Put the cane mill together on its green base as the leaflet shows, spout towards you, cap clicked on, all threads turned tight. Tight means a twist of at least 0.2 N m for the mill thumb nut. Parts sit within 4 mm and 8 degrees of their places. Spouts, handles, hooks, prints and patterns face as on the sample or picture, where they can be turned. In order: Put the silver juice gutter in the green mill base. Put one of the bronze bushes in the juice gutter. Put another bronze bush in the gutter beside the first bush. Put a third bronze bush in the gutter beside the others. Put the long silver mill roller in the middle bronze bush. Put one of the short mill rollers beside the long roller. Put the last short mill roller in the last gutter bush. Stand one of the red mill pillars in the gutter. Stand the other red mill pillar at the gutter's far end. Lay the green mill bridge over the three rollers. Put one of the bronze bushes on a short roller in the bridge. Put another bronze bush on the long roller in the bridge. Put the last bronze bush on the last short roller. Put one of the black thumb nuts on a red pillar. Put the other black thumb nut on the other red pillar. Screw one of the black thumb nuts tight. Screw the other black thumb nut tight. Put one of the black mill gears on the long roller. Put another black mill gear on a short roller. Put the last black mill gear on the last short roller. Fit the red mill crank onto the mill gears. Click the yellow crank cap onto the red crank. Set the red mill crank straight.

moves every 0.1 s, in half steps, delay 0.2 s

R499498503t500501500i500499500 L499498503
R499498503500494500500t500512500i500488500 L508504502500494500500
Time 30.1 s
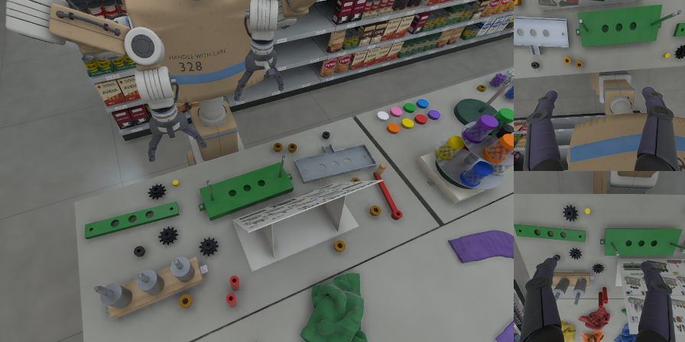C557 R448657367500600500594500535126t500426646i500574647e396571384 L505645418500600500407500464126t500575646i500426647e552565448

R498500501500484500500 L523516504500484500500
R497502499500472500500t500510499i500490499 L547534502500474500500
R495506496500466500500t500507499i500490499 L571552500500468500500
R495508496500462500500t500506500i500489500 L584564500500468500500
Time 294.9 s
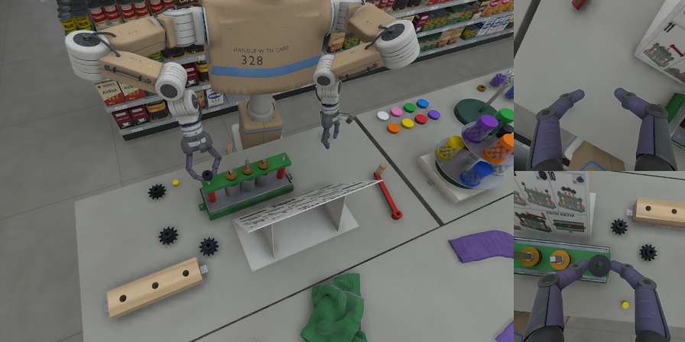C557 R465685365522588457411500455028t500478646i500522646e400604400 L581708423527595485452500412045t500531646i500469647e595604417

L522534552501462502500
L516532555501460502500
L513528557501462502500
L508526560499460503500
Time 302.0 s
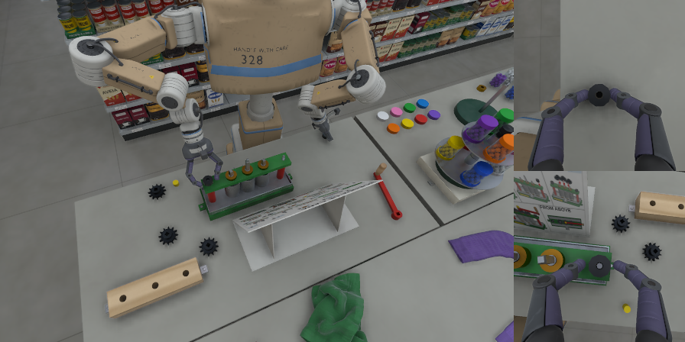C557 R465691364521588458411500455042t500471646i500529647e401607399 L583731449543588518539500408029t500523646i500477646e585633416

L504468491500512500500
R502496504 L507456471499522503500
L511460449499530503500
L513466424498536505500
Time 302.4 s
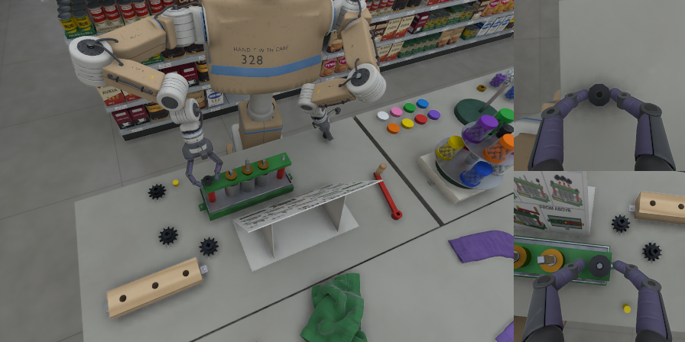C557 R465691364521588458411500455042t500471646i500529647e401607399 L584727448544588516534500406030t500523646i500477646e585628415

L513472411498538505500
L508474407498540505500
L500476409500540504500t500494498i500509497
L494474414499540503500t500493498i500510497e501458502
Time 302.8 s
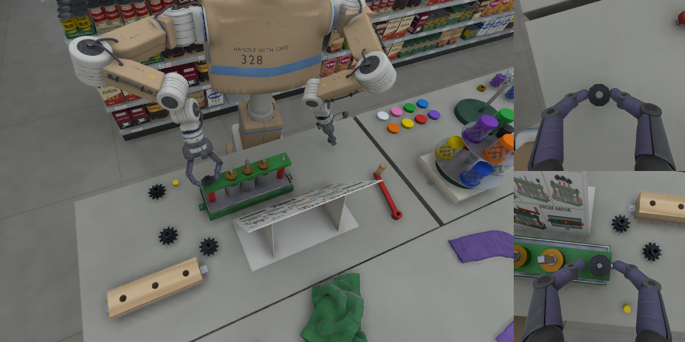C557 R465691364521588458411500455042t500471646i500529647e401607399 L586721431543590504509500400030t500523646i500477646e589618415

L490472419499540503500t500492498i500512497e495462503
L485472426499540503500t500491498e495464503
L482470430499540503500t500491497i500513496
L477468437498540501500t500490497i500515496
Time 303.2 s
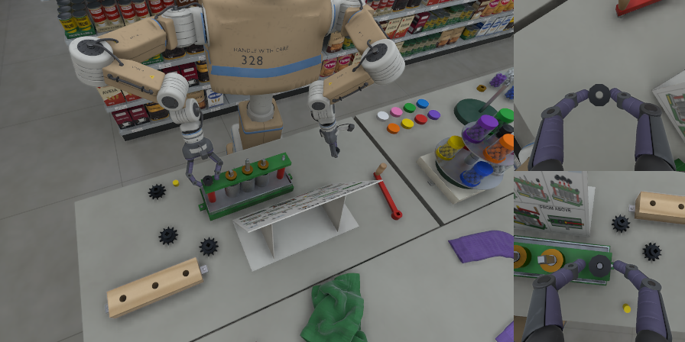C557 R465691364521588458411500455042t500471646i500529647e401607399 L584716413541591493482501402029t500523646i500477646e588610415

L472468445498540501500t500491497i500514496
L467466452498540501500t500495499i500508498
L465462457498540501500t500496499
L463460461499540498500
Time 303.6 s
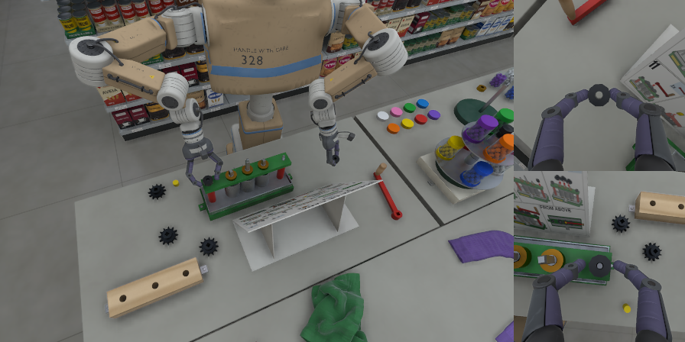C557 R465691364521588458411500455042t500471646i500529647e401607399 L579710400536591482455500411029t500522646i500477647e586603416

L459460467499540498500t500495498
L456458474497540499500i500507498
L455456479497540499500
L452454483497540499500
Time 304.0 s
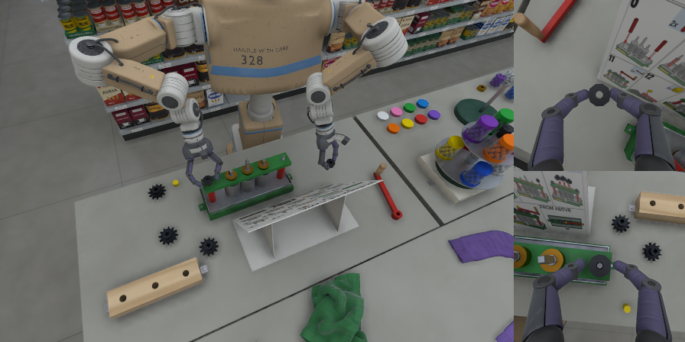C557 R465691364521588458411500455042t500471646i500529647e401607399 L571702391531591472432500427029t500523646i500477647e583597418

L451456486498538501500
L449454489498538501500
L447452495497538499500
L445452500497540499500e485464518
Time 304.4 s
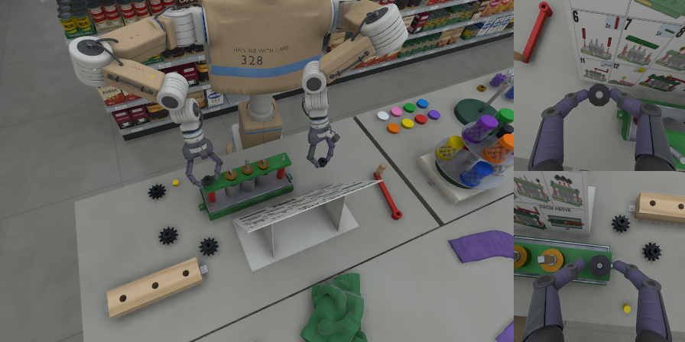C557 R465691364521588458411500455042t500471646i500529647e401607399 L560693387522590463414500449029t500523646i500477647e581590420

L443452504497540499500
L445454507497540499500t500494499i500508498
L444456510498540501500
L446462514498538501500
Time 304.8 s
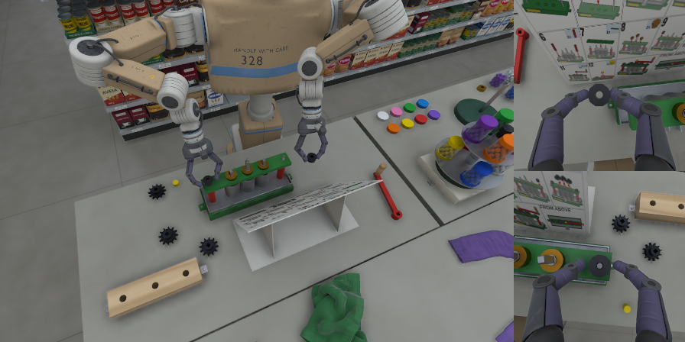C557 R465691364521588458411500455042t500471646i500529647e401607399 L548684386511589457403500475029t500523646i500477647e578582424

L445468516498538501500t500495498
L451482518498540501500
L455500518498540501500
L466524516498536501500
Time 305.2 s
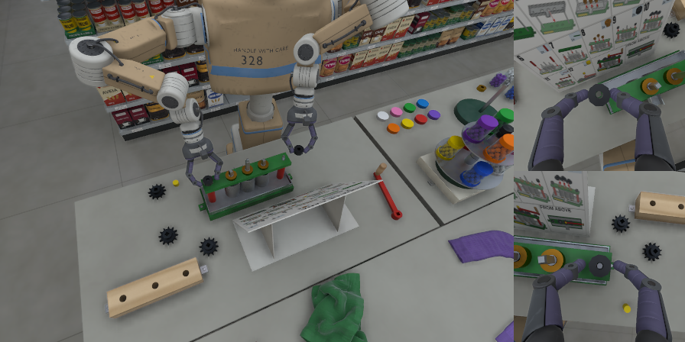C557 R465691364521588458411500455042t500471646i500529647e401607399 L536677388499589454400500503029t500523646i500477647e578579426

L477548512498532501500
L491546509500522500500
L497526506t500494499
Lt500495499
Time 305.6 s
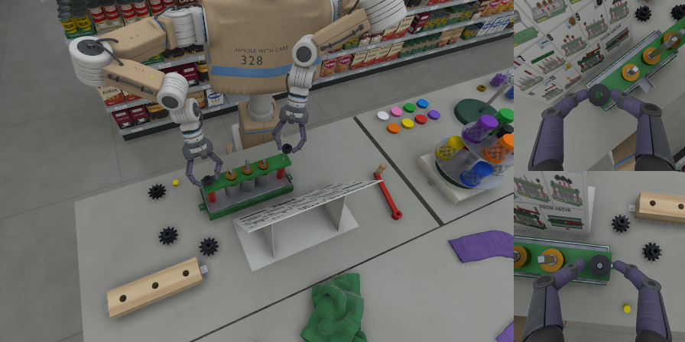C557 R465691364521588458411500455042t500471646i500529647e401607399 L530683391488589455404500527029t500523646i500477647e578585422

hold
hold
hold
hold
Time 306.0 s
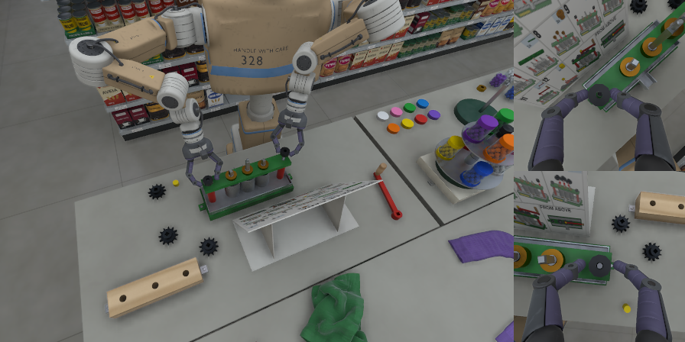C557 R465691364521588458411500455042t500471646i500529647e401607399 L529685391487589456404500529029t500523646i500477647e578585422

hold
L501500502501500502500
L501504502
L501508502499500503500
L502508504
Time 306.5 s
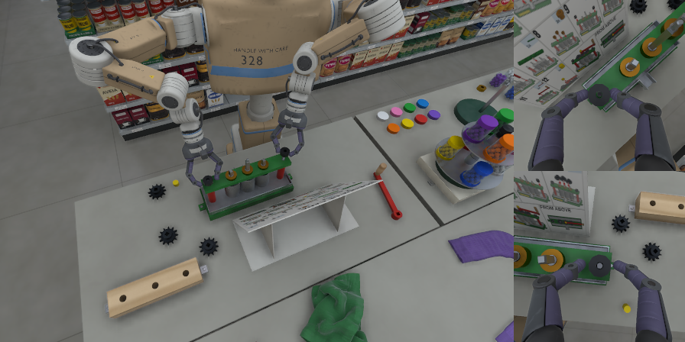C557 R465691364521588458411500455042t500471646i500529647e401607399 L529686391486589456404499529029t500523646i500477647e578586422

L502506504
L502506504
L501508502
L502508504
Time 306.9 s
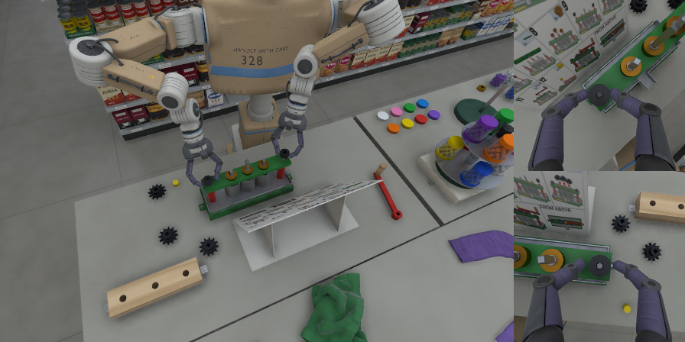C557 R465691364521588458411500455042t500471646i500529647e401607399 L529688391485589456404499529029t500523646i500477647e578588421

L502506504
hold
hold
hold
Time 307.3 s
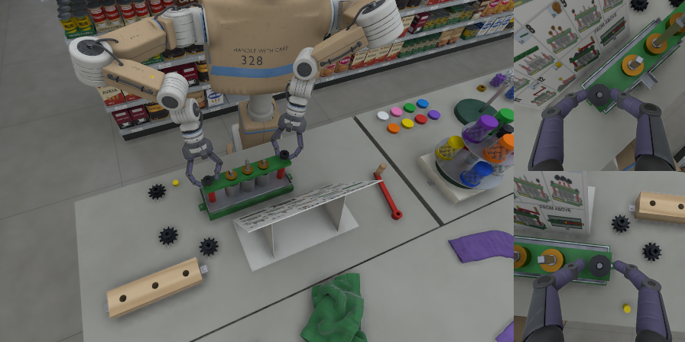C557 R465691364521588458411500455042t500471646i500529647e401607399 L529690391485588456404499529029t500523646i500477647e578589420

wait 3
L502502504
L502508504e496504497
hold
hold
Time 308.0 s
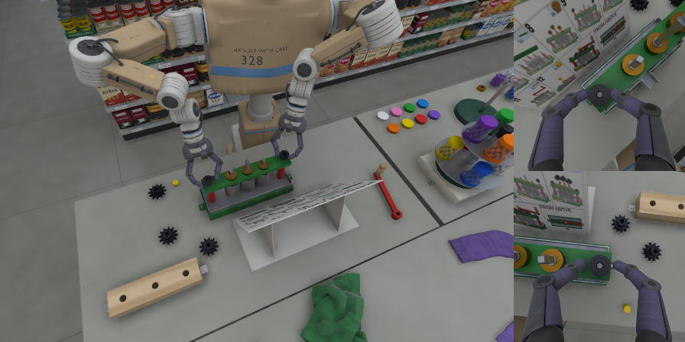C557 R465691364521588458411500455042t500471646i500529647e401607399 L529691391485589456404499529029t500523646i500477647e578589420

hold
Lt500497499i500504499
Lt500499500i500499500
Lt500502500i500498500
L502498504t500504500i500496500
Lt500505500i500495500
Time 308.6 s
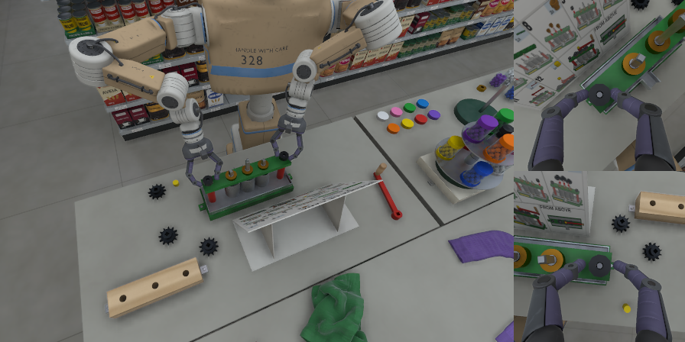C557 R465691364521588458411500455042t500471646i500529647e401607399 L529691391485588456404499529032t500525646i500476647e577589420

hold
hold
hold
hold
hold
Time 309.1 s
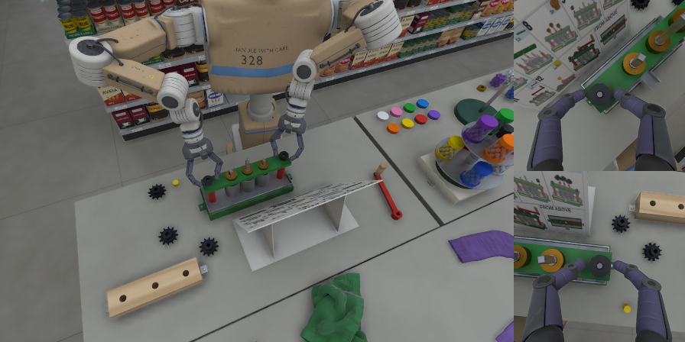C557 R465691364521588458411500455042t500471646i500529647e401607399 L529691391486588456404499529042t500530646i500471647e577589420

R501496502507500505500 L501496502508500498500
R503496501515500507500 L500496500516502496500
R504494500519500510500 L502496499521502493500
R504496500522502511500 L502496499523500492500
R504494500522500511500 L500496500523500492500
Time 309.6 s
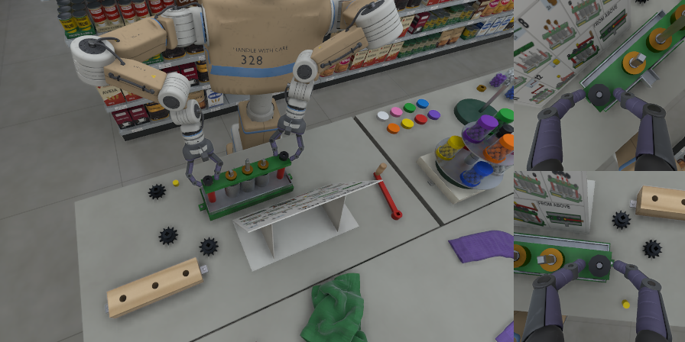C557 R465691364517593467411500455042t500471646i500529647e405605397 L529691391488593466405499530042t500530646i500471647e578589420

R503494501522500511500 L500496500523500492500
R502496499522500511500 L500496500521500493500
R502496499522500511500 L502496499521500493500
R503496501522500511500 L502498499523500492500
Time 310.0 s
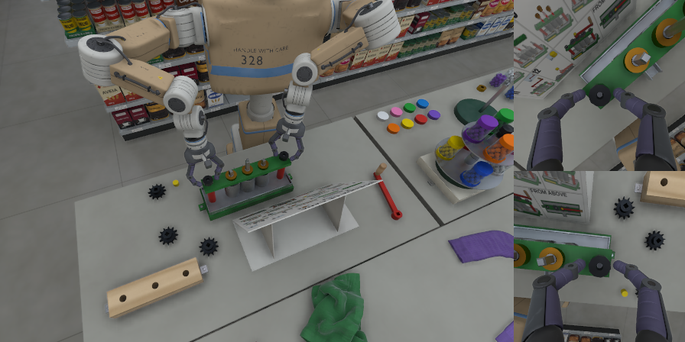C557 R465691364509598482411500455042t500471646i500529647e411603394 L529691391493598481404499529042t500530646i500471647e576590420

R503496501520500512500 L502496499523500492500
R504496500519500510500 L501496502521500493500
R503496501516500509500 L501496502518500495500
R502496504510500506500 L499496503510500497500
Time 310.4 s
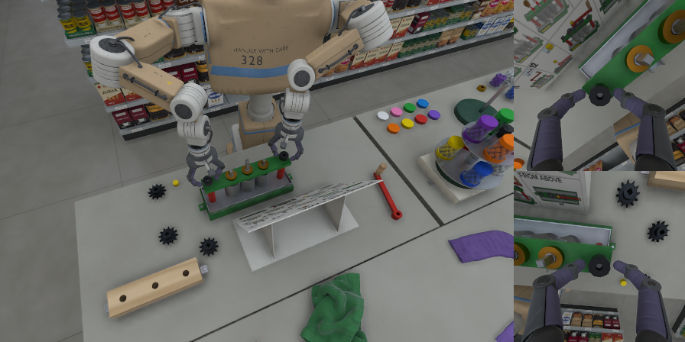C557 R465691364503600495411500455042t500471646i500529647e420601391 L529691390498600495404500530042t500530646i500471647e571591420

R502496504 L501496502504500498500
L502498504
hold
hold
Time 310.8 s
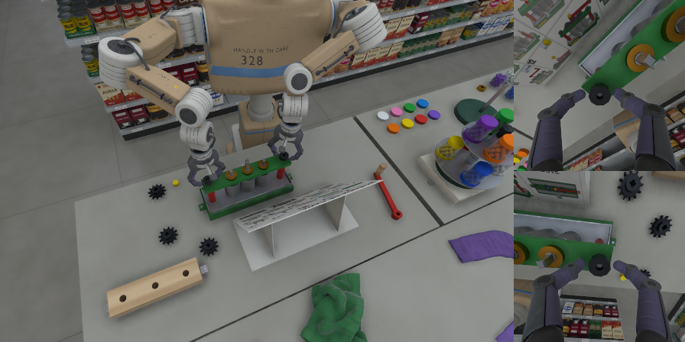C557 R465691364500600500411500455042t500471646i500529647e423601390 L529691390500600500404500530042t500530646i500471647e569592420

hold
L504498503
hold
L504498503
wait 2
R496498500 L508498502
R493498495 L515498503
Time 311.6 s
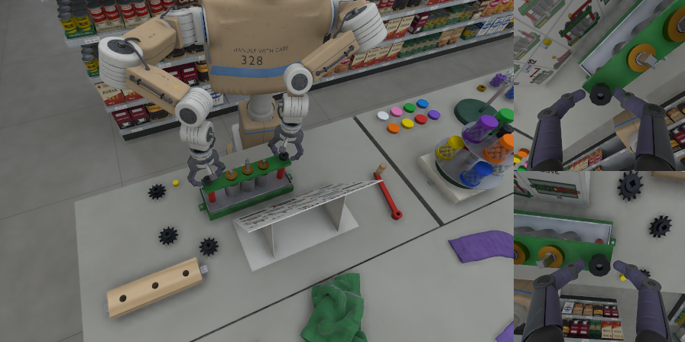C557 R465691364500600500411500455042t500471646i500529647e423601390 L529691390500600500404500530042t500530646i500471647e569592420

R493498479 L524498514
R497496465501500502500 L532498526
R485496460 L544498522t500497499
R471496468 L551498506
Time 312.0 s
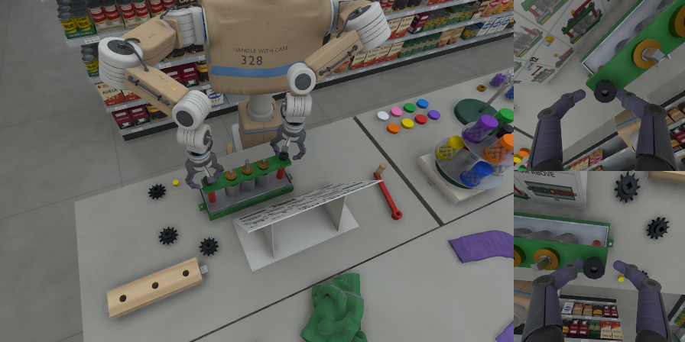C557 R464691359500600500411500455045t500468647i500529647e424601389 L533691392500600500405500530045t500533647i500471647e573591420

R458498486t500504499 L546498484t500494499
R453498505t500505499 L534498466t500493499
R456500528t500506499 L512496455t500494499
R466500550 L489496456
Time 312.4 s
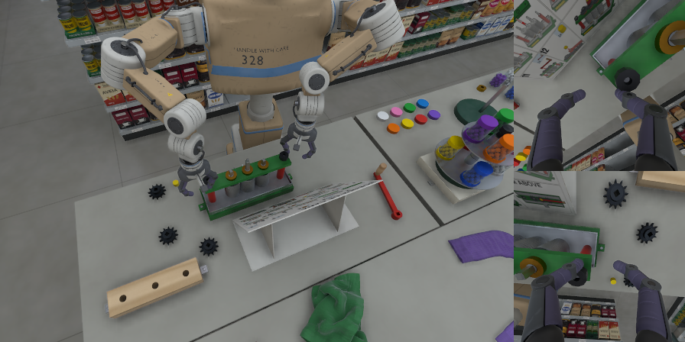C557 R458691354500600500410500456044t500469646i500529647e421602390 L542691391500600500405500530041t500528646i500471647e579591420

R492498557e474494512 L470498471t500501500e461528492
R514496551t500496501 L461498483e458530493
R537498539t500494501 L458500502t500505501
R549498523t500493502 L460500522t500507502
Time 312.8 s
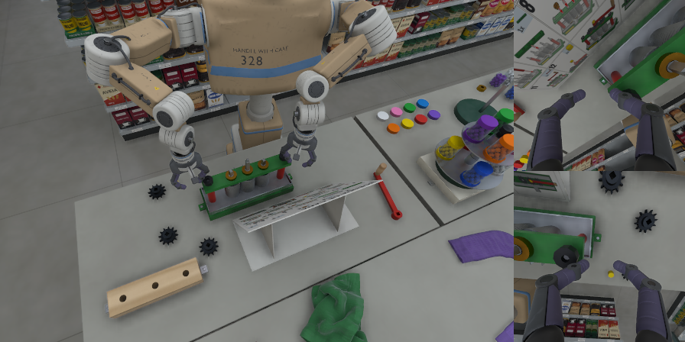C557 R454691363500600500411500455036t500477645i500529647e414600393 L537691383500600500404500529036t500524645i500471647e573594418

R552498499t500491502 L471500539t500508502
R549496478t500491502 L488500552t500508502
R534496461t500496501 L514500551t500504500
R512498455 L529498541t500501500
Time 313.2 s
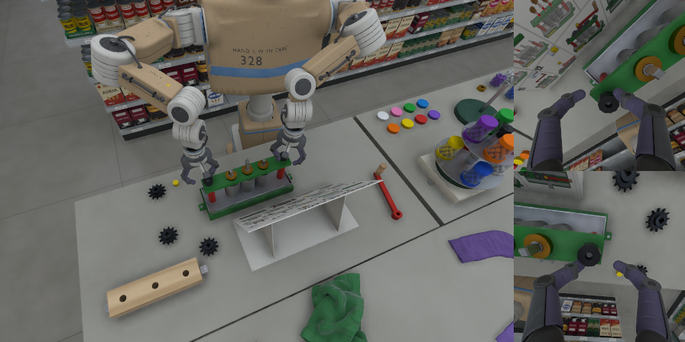C557 R462691364500600501411500455046t500467647i500529647e421601391 L531691388500600500404500529045t500532647i500471647e571594419

R488498461t500501500 L540498524t500498500
R470498471t500503499 L546498509t500495499
R459496488t500504499 L545498487t500494499
R455498506t500506499 L535498467t500492499
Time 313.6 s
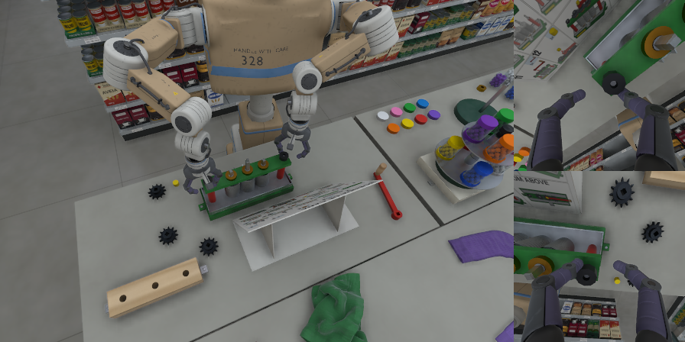C557 R461691356500600501411500455047t500466647i500529647e424601389 L537691394500600500405500530048t500536647i500471647e579593419

R457500530t500506499 L515496453t500493499
R466500550t500504499 L489496451t500496499
R489498556 L469498469
R514498551t500496501 L459498484t500501500
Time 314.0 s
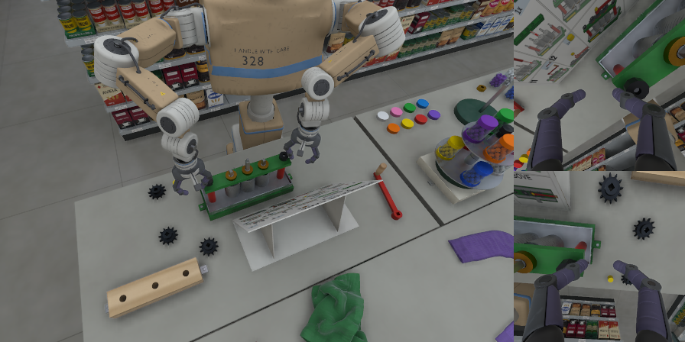C557 R453691359500600500410500456037t500476645i500529647e416601392 L540691384500600501405500530038t500525645i500471647e578594418

R537498539t500495501 L458498502t500504501
R552498524t500493501 L459500520t500507502
R555498500t500491502 L471500539t500508502
R549496478t500491502 L488500552t500508502
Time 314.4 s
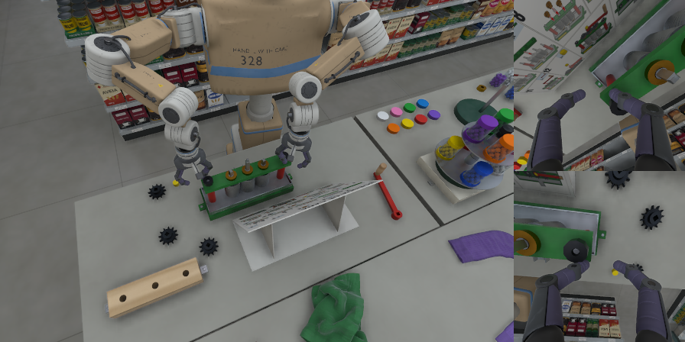C557 R457692366499600501411500455037t500476645i500529647e416601392 L533691384500600500404500529036t500524645i500471647e570596418

R532496462t500496501 L513500552t500504501
R513498457 L530500543
R490498460t500501500 L541498525
R470496471t500503500 L548498508t500497500
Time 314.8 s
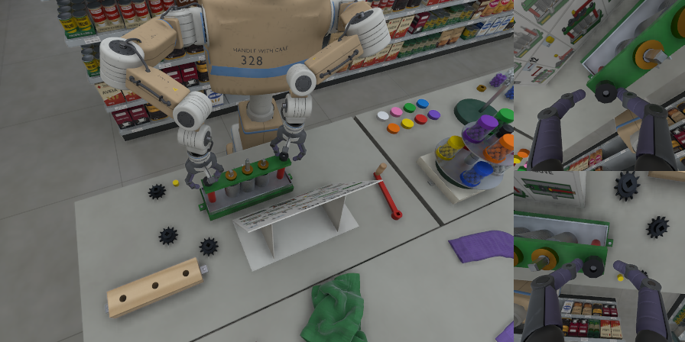C557 R464692358500600501411500455046t500467647i500529647e425602389 L534692393500600500404500530047t500535647i500471647e574594419

R458496489t500504499 L544498485t500495499
R454498507t500505499 L536498466t500493499
R457500530t500507499 L515496453t500493499
R466500550t500505499e459496516 L491496450t500496499
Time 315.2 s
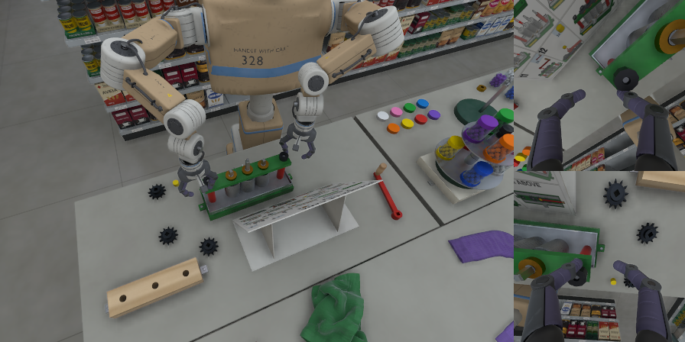C557 R458691354500600499410500456045t500468647i500529647e421602390 L542692391500600501405500530044t500532646i500471647e581593419

R489498556e474494512 L469498469
R514498554t500496501e493496504 L458498482
R535498540t500494501 L455498502t500504501
R551498522t500493501 L459500520t500506501
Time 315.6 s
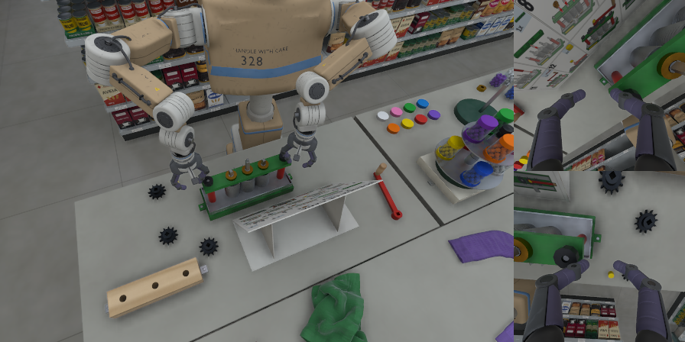C557 R454692364500600500411500455036t500477645i500529647e414601393 L536692383500600500404500529036t500524645i500471647e574596418

R554498498t500491502 L472500540t500507502
R551496481t500491502 L488500552t500507501
R539496483t500496501 L513500552
R524498498 L530500543
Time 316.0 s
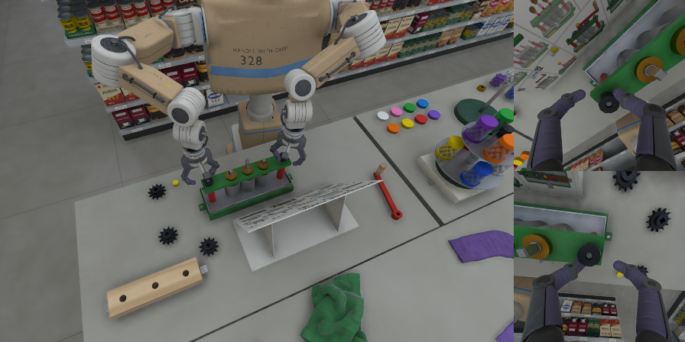C557 R462692364500600500411500455046t500467647i500529647e421601391 L531692388500600500404500529044t500532646i500471647e571595418

Rt500502500 L541498525t500498500
Rt500504500 L549498510t500496500
Rt500503499 L550498487t500494500
R502496504t500502499 L546498468t500493500
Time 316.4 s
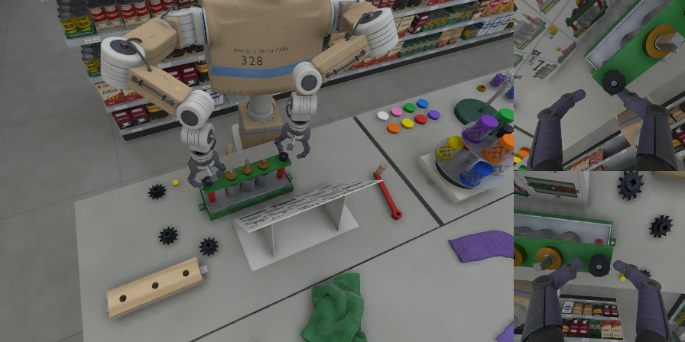C557 R465692364500600500411500455045t500468647i500529647e424601390 L537692394500600500405500530048t500536647i500471647e579594419

L524498448t500493499
L494498444
L465496457t500500499
L451496477
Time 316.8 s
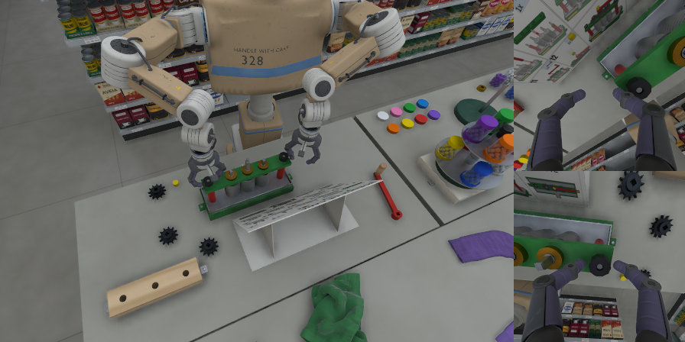C557 R465692363500600500411500455043t500470646i500529647e423601390 L542692385500600501404499530040t500528646i500471647e579595418

L445496503
L450498525
L466498546t500501501
L482498555498492501500
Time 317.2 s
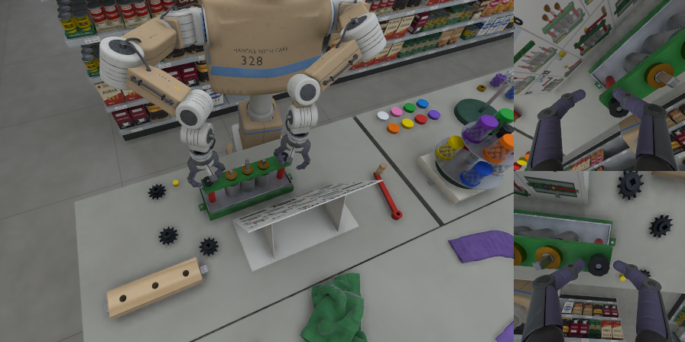C557 R465692364500600500411500455043t500470646i500529647e423601390 L532692383500600500404500530041t500529645i500471647e569597418

L497496540500458500500
L502498520500426500500
L503498505500440500500
L501498502500472500500
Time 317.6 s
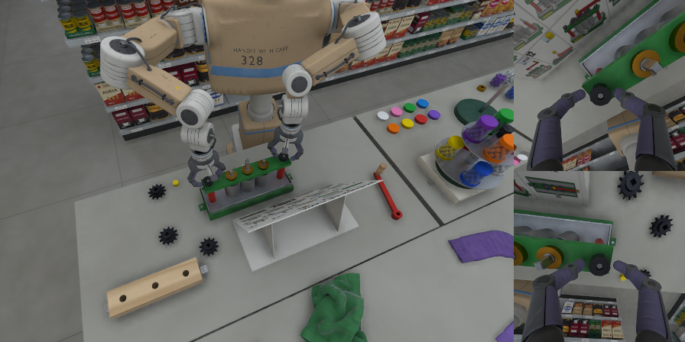C557 R465692364500600500411500455043t500470646i500529647e423601390 L529692391500600500400500504042t500530646i500471647e571598418

hold
hold
hold
hold
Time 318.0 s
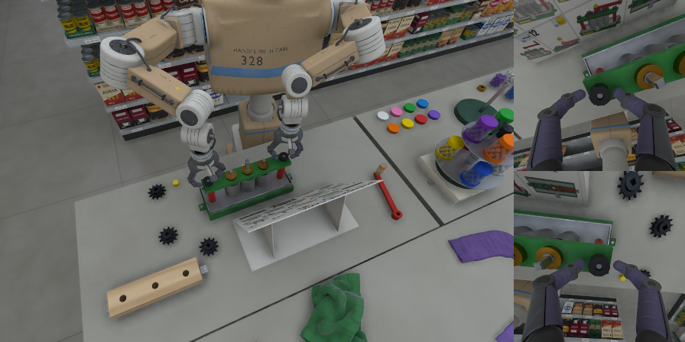C557 R465692364500600500411500455043t500470646i500529647e423601390 L529692390500600500400500491042t500530646i500471647e571598417

L502498504500458500500
L502498504500416500500
L502498504500394500500
L502498504500392500500
L502498504498390501500e501510497
